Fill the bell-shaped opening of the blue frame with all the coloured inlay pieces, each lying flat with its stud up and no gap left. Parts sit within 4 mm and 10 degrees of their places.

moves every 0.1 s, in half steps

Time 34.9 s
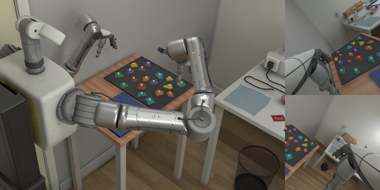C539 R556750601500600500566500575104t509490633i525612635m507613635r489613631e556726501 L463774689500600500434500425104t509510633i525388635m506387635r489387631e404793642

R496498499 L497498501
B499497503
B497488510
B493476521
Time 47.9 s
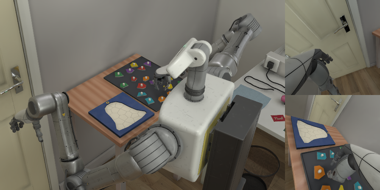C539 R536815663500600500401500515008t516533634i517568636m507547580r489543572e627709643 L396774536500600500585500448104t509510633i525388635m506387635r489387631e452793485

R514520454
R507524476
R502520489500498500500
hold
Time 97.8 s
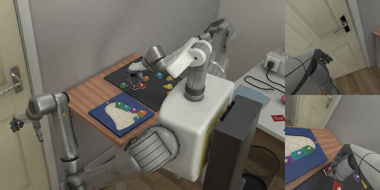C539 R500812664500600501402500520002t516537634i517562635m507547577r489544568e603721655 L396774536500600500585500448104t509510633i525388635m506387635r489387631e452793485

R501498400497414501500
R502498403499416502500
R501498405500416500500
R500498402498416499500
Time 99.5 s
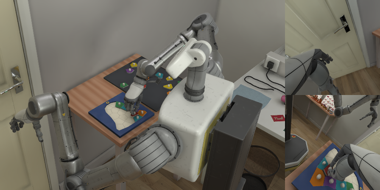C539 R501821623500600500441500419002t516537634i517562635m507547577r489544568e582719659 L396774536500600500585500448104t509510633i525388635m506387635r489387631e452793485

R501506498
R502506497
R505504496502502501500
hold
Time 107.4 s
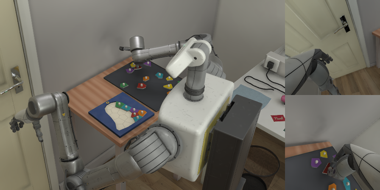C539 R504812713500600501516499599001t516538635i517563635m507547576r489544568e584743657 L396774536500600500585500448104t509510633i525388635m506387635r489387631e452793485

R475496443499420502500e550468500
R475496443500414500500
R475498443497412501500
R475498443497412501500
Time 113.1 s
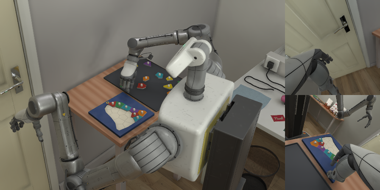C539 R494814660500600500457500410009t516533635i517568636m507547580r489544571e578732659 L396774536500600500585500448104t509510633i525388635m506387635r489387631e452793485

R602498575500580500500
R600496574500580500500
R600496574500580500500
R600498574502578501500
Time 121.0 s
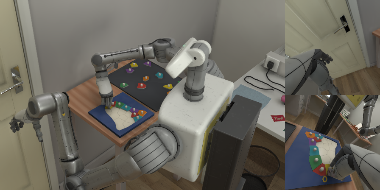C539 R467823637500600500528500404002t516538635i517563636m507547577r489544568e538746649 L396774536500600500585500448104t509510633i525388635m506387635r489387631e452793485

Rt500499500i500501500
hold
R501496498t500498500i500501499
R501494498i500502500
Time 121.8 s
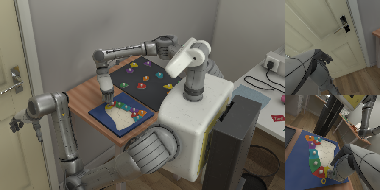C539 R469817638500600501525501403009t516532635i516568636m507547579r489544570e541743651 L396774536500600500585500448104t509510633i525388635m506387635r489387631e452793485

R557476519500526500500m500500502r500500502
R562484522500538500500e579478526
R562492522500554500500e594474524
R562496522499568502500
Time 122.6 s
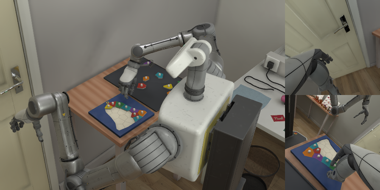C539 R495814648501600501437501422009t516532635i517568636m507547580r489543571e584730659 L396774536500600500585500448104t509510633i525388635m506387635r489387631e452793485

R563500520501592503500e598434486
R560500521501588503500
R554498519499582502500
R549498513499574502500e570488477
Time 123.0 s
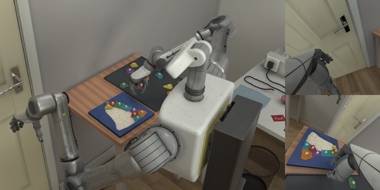C539 R507814653501600500404501473009t516532635i517568636m507547580r489543571e603717655 L396774536500600500585500448104t509510633i525388635m506387635r489387631e452793485

R547498512499570502500e573514474 Le502498501
R550500512501570503500e569526472
R551500514502572501500
R554500517502580501500
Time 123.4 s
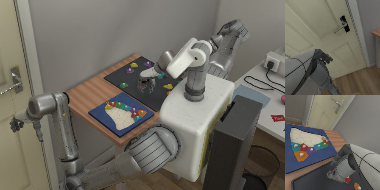C539 R517814656501600499403501523009t516532635i517568636m507547580r489543571e617720649 L396774536500600500585500448104t509510633i525388635m506387635r489387631e452793484

R556498520502588501500
R561500524503592502500
R564500523503594499500
R565500524503588499500
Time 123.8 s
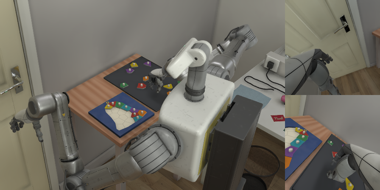C539 R529814660500600499436501577009t516532635i517568636m507547580r489543571e626724645 L396774536500600500585500448104t509510633i525388635m506387635r489387631e452793484

R565500524503582499500
R564502523503568499500
R564504523501556498500
R564510523502540497500
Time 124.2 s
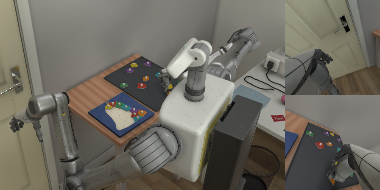C539 R542815665499600499476500597009t516532635i517568636m507547580r489543571e629726643 L396774536500600500585500448104t509510633i525388635m506387635r489387631e452793484

R560516521502528497500
R546522514501516498500
R526522508
R511516502
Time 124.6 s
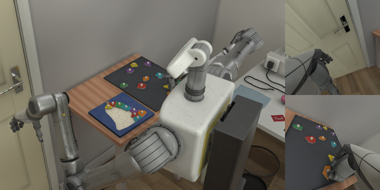C539 R549819668499600500485500599009t516532635i517568636m507547580r489543571e632726641 L396774536500600500585500448104t509510633i525388635m506387635r489387631e452793484

hold
R501500498
hold
hold
R502500497
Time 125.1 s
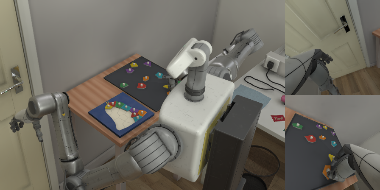C539 R550820668500600500485500599009t516532635i517568636m507547580r489543571e632727641 L396774536500600500585500448104t509510633i525388635m506387635r489387631e452793484

R502504497
R501510498
R501514498
R501514498
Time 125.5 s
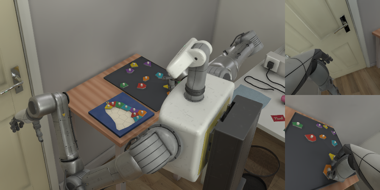C539 R550822669500600500485500599009t516532635i517568636m507547580r489543571e632730640 L396774536500600500585500448104t509510633i525388635m506387635r489387631e452793484

R502512497e497512501
hold
R501500498
hold
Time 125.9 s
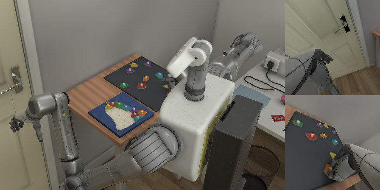C539 R550824669500600500485500599009t516532635i517568636m507547580r489543571e632731640 L396774536500600500585500448104t509510633i525388635m506387635r489387631e452793484

hold
Rt501504500i500497500
Rt501507500i500495500
Ri500494500
Rt501507500i501494500
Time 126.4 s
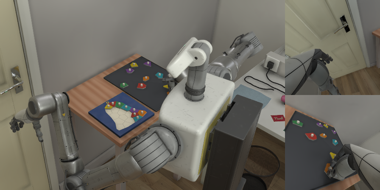C539 R550824669500600500485500599003t516537635i517564636m507547580r489543571e632731640 L396774536500600500585500448104t509510633i525388635m506387635r489387631e452793484

Rt501507500i500499500
Rt501504499i501496499
R501496498i501495498m500500498r500500498
R499484497m500500497
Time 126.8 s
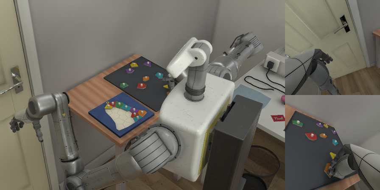C539 R550824669500600500485500599000t517539635i517564636m507547580r489544571e632731640 L396774536500600500585500448104t509510633i525388635m506387635r489387631e452793484

R496468495500498500500r500500497
R487454491500494500500i500497499m500500498
R472448484500488500500
R458458477500476500500
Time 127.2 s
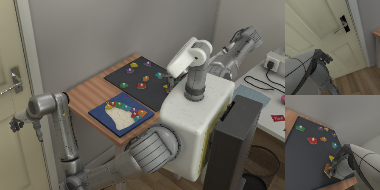C539 R547816667500600500481500598001t516538635i517563636m507547577r489544568e631723642 L396774536500600500585500448104t509510633i525388635m506387635r489387631e452793484

R447472472500464500500
R443484470500452500500
R442490468500442500500
R442492468500430500500
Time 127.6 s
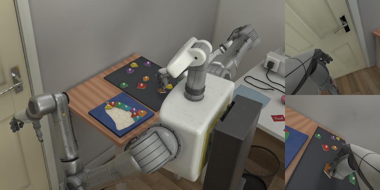C539 R535812661501600500451500587001t516538635i517563636m507547577r489544568e628723643 L396774536500600500585500448104t509510633i525388635m506387635r489387631e452793484

R442496468499420502500
R440498467499416502500
R439498469499414502500
R439496469499414502500
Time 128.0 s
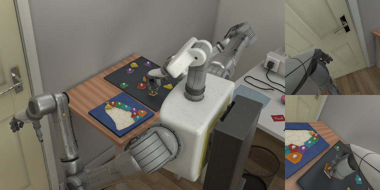C539 R523812655501600500411501546001t516538635i517563636m507547577r489544568e624721646 L396774536500600500585500448104t509510633i525388635m506387635r489387631e452793484

R441496470499414502500
R445496471499420502500
R449496476499426502500
R451496477499428502500
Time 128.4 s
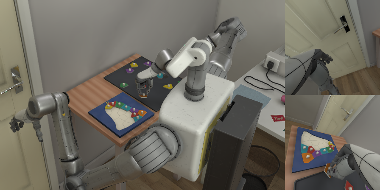C539 R511812650501600500400501490001t516538635i517563636m507547577r489544568e612717652 L396774536500600500585500448104t509510633i525388635m506387635r489387631e452793484

R450496474500430500500
R448496470500426500500
R443498467500420500500
R439496465498414499500
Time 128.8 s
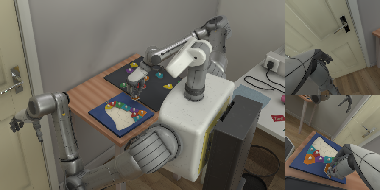C539 R500812645500600501419500441001t516538635i517563636m507547577r489544568e597720657 L396774536500600500585500448104t509510633i525388635m506387635r489387631e452793484

R439496465498412499500
R438496466498412499500
R440498467501414498500e374552502
R440498467501420498500e369544495
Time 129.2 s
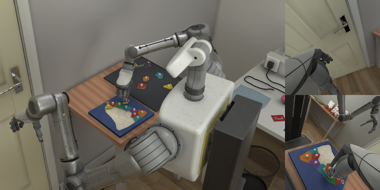C539 R488812638499600500468500405001t516538635i517563636m507547577r489544568e574732659 L396774536500600500585500448104t509510633i525388635m506387635r489387631e452793484

R440500467501430498500e372536487
R440502467501440498500
R442506468501450498500
R447514472501464498500
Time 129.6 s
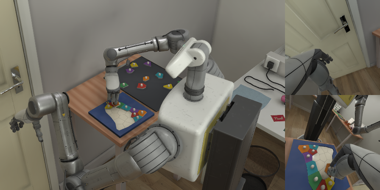C539 R477812633500600500509500400001t516538635i517563636m507547577r489544568e552738656 L396774536500600500585500448104t509510633i525388635m506387635r489387631e452793484

R456526476501476498500
R471532483502486501500
R488532489
R499522497
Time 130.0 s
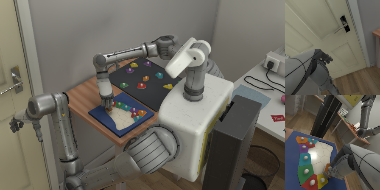C539 R468819629500600500525500403001t516538635i517563636m507547577r489544568e541743651 L396774536500600500585500448104t509510633i525388635m506387635r489387631e452793484

R503510499
hold
hold
R499500497500502500500
R499502497500504500500
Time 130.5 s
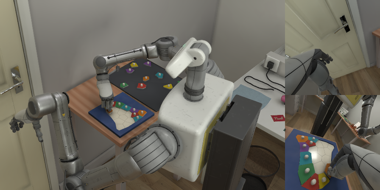C539 R468821629500600500524500403001t516538635i517563636m507547577r489544568e541744651 L396774536500600500585500448104t509510633i525388635m506387635r489387631e452793484

R499504497
R501506498
R498506499
R498504499
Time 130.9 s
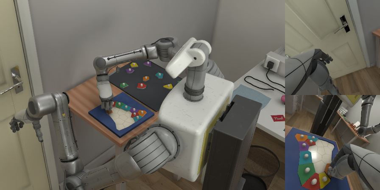C539 R468822629500600500523500403001t516538635i517563636m507547577r489544568e541745651 L396774536500600500585500448104t509510633i525388635m506387635r489387631e452793484

R498500499
R498500499
hold
hold
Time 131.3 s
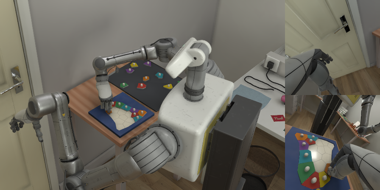C539 R467823629500600500523500403001t516539635i517563636m507547577r489544568e540746650 L396774536500600500585500448104t509510633i525388635m506387635r489387631e452793484

hold
Rt500502499i500498499
R501496498t500499500i500499500
Ri500501500
hold
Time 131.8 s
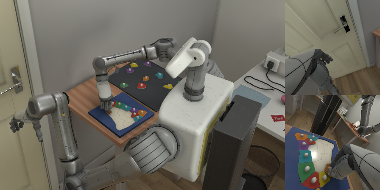C539 R467822629500600500523500403002t516537635i517564636m507547577r489544568e540746650 L396774536500600500585500448104t509510633i525388635m506387635r489387631e452793484

Rt500499500i500502500
R501494498
R501482498t499495500i499505500
R503470499500502500500m500500502r500500502
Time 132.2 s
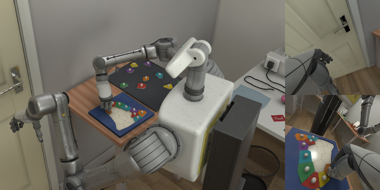C539 R467821629500600500523500403005t516536635i517566636m507547577r489544568e540745651 L396774536500600500585500448104t509510633i525388635m506387635r489387631e452793484

R506466513500506500500t499497499i499503500
R510466528500510500500m500500502r500500502e511476509
R513474542500518500500m500500502
R516484549500528500500r500500501
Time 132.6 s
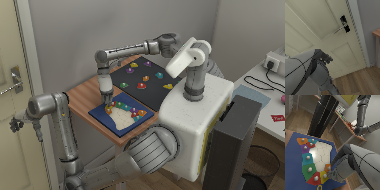C539 R468815633500600500518500402009t516533634i516569636m507547579r489543570e544740653 L396774536500600500585500448104t509510633i525388635m506387635r489387631e452793484

R517492550500538500500
R517494550500548500500
R519496551500558500500
R519498551500568500500e562486515
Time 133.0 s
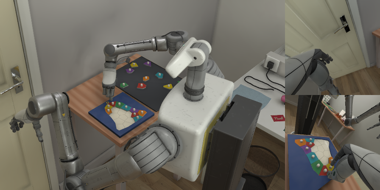C539 R472814645500600500482500402010t516533634i516569636m507547580r489543571e555739656 L396774536500600500585500448104t509510633i525388635m506387635r489387631e452793484

R516498552502576501500e568482514
R516498552502582501500e572478512
R516496552502586501500e571474509
R517496550502588501500e568470507
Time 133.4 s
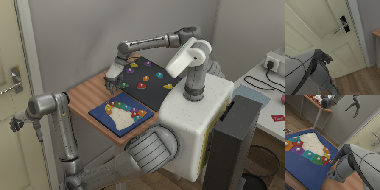C539 R475814657501600500431501427010t516533634i516569636m507547580r489543571e570734659 L396774536500600500585500448104t509510633i525388635m506387635r489387631e452793484

R517498550502588501500e560466504
R517498550501588503500
R516498549501586503500e544482498
R515498546501584503500e545520494
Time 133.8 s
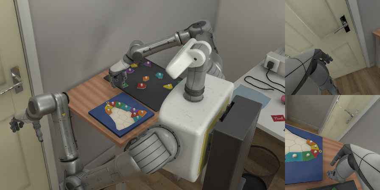C539 R478814668501600500402501481010t516533634i516569636m507547580r489543571e581727659 L396774536500600500585500448104t509510633i525388635m506387635r489387631e451793485

R514498543501584503500e542542492
R515500546502586501500e534556489
R514500548502588501500e517558489
R515498550503588502500
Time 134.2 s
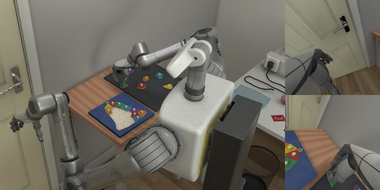C539 R481814677501600499406501534010t516533634i516569636m507547580r489543571e589736657 L396774536500600500585500448104t509510633i525388635m506387635r489387631e452793484

R515498550504588501500
R516498552503588499500
R515498550503588499500
R513498552503590499500e445538497
